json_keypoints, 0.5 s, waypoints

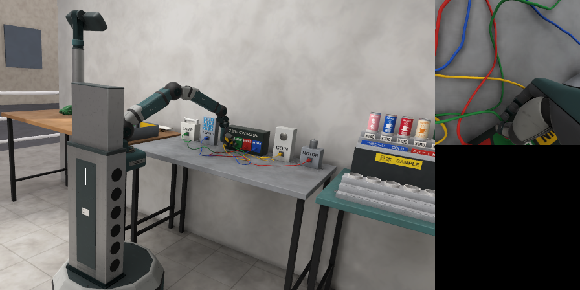R 710 -310 849, 44 -69 -58, 3 66 -75, 0, tips 16 38 123, 17 56 125, 6 44 70. Base. Camera -1111 -1186 1293, 86 47 -22, 50 -86 9
{"arm": {"points": [656.9, -227.6, 918.2, 709.3, -316.7, 856.4, 709.9, -303.6, 841.3], "thumb": [16.1, 38.4, 122.9], "index": [16.6, 55.7, 124.8], "middle": [6.4, 43.8, 70.4]}, "base": [0.0, 0.0, 0.000]}

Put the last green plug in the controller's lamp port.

{"arm": {"points": [668.5, -228.5, 918.8, 720.9, -317.6, 856.9, 721.5, -304.5, 841.8], "thumb": [17.1, 52.5, 117.9], "index": [18.9, 39.6, 117.8], "middle": [6.5, 43.9, 65.4]}, "base": [-0.2, 0.0, 0.000]}
